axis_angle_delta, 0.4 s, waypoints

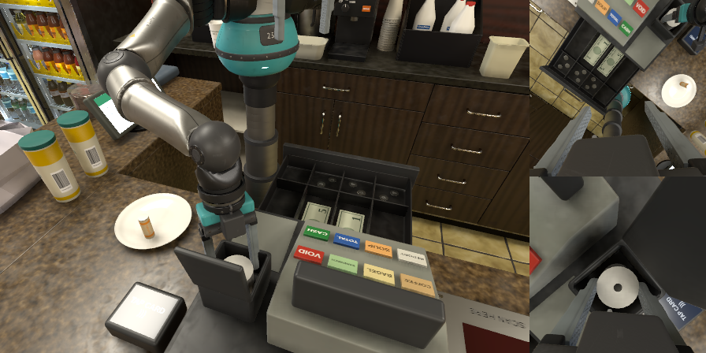R 529 -290 169, 20 -2 -98, 0 -100 2, 59. L 333 -64 483, 0 0 -100, 0 -100 0, 80. Camera 831 -370 628, -70 32 -64, 43 90 -1

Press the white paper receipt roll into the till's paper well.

right position: -0.1 0.0 -1.3; rotation: -0.77 0.16 -0.62 0.1; gripper: 4.4
left position: 0.0 0.0 0.0
